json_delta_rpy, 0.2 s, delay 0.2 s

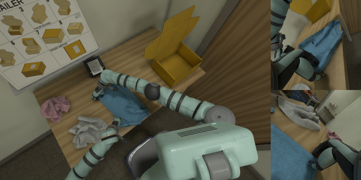R 604 74 15, 0 0 -100, 4 100 0, 22, tips 13 22 104, 18 57 105, 3 57 105. L 378 77 15, 0 0 -100, -71 70 0, 28, tips 12 -19 104, 18 -59 105, 4 -60 105. Base. Camera 196 116 897, 32 -28 -91, -60 -80 3

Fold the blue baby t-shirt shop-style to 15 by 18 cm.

{"right": {"position": {"x": -0.1, "y": -0.3, "z": -0.8}}, "left": {"position": {"x": -0.1, "y": -0.2, "z": -0.9}}}
